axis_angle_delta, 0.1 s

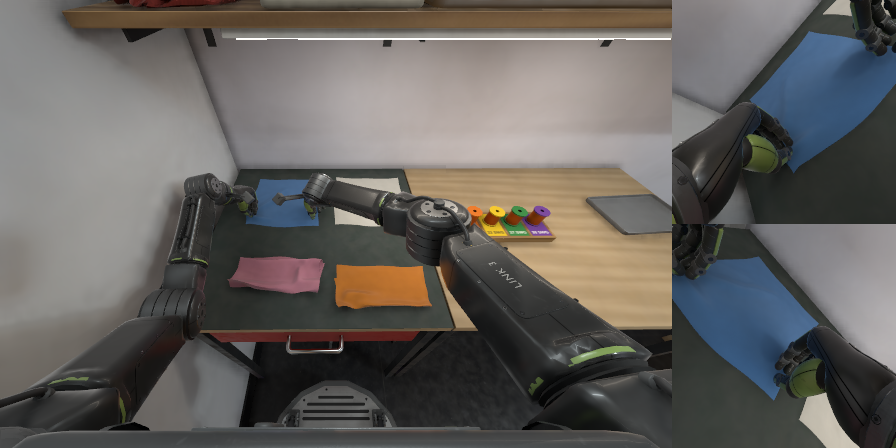R 643 81 846, 2 0 -100, 97 24 2, 4, tips 15 38 124, 21 56 125, 4 57 125, -12 56 122, -27 58 109. L 647 283 845, 1 0 -100, -97 25 -1, 0, tips 15 -43 122, 21 -55 125, 4 -56 124, -12 -55 122, -28 -57 109. Base. Head 0 49. Camera 103 2 1414, 66 0 -75, 0 -100 0

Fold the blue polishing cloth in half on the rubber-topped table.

right position: 0.1 0.1 0.1; rotation: 0.48 0.85 -0.21 0.1; gripper: 1.3; thumb: 0.0 -0.6 0.0; index: 0.0 0.6 0.0; middle: 0.0 0.4 0.0; ring: 0.0 0.6 0.0; little: -0.1 0.6 0.0
left position: 0.1 0.0 0.2; rotation: -0.90 -0.39 0.19 0.1; gripper: 1.6; thumb: 0.0 1.2 0.2; index: 0.0 -0.8 0.0; middle: 0.0 -0.6 0.1; ring: 0.0 -0.8 0.0; little: 0.0 -0.8 0.0
base: 0.0 0.0 0.0
